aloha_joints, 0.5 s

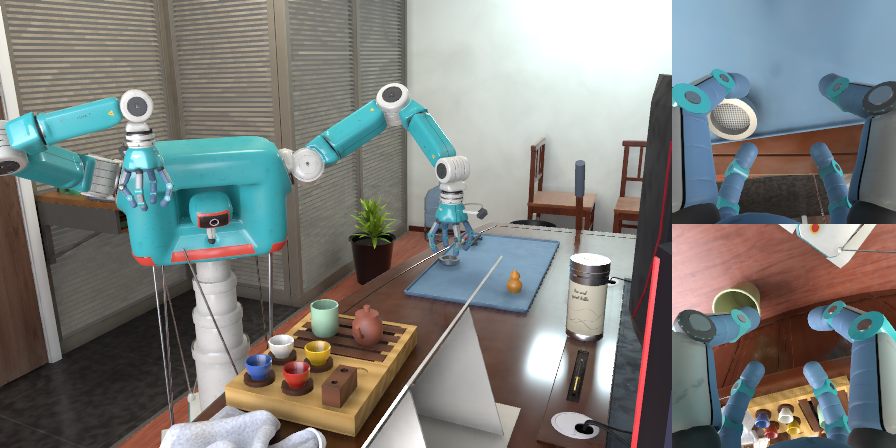R joints 106 56 -55 122 121 -101 20, 311 -137 280, -1 0 -100, 24 97 0, 51, tips 0 -32 123, 32 0 123, 0 32 123, -32 0 123. L joints 25 125 -57 105 -59 54 -19, 274 623 75, 0 0 -100, 99 -13 0, 69, tips 0 41 123, 41 0 123, 0 -41 123, -41 0 123. Torso joints 328. Base. Camera 1653 -46 564, -93 24 -26, 26 97 -3
[0.445, 2.185, -0.999, 1.839, -1.029, 0.946, -0.332, 0.54, 0.000, 0.041, 0.123, 0.041, 0.000, 0.123, 0.000, -0.041, 0.123, -0.041, 0.000, 0.123, 1.841, 0.972, -0.964, 2.125, 2.120, -1.771, 0.341, 0.40, 0.000, -0.032, 0.123, 0.032, 0.000, 0.123, 0.000, 0.032, 0.123, -0.032, 0.000, 0.123, 0.328, 0.000, 0.000, 0.000]

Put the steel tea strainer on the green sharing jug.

[0.438, 2.267, -1.224, 1.861, -0.908, 0.786, -0.399, 0.54, 0.000, 0.041, 0.123, 0.041, 0.000, 0.123, 0.000, -0.041, 0.123, -0.041, 0.000, 0.123, 1.841, 0.972, -0.964, 2.126, 2.120, -1.771, 0.341, 0.41, 0.000, -0.032, 0.124, 0.032, 0.000, 0.123, 0.000, 0.032, 0.123, -0.032, 0.000, 0.123, 0.328, 0.000, 0.000, 0.000]
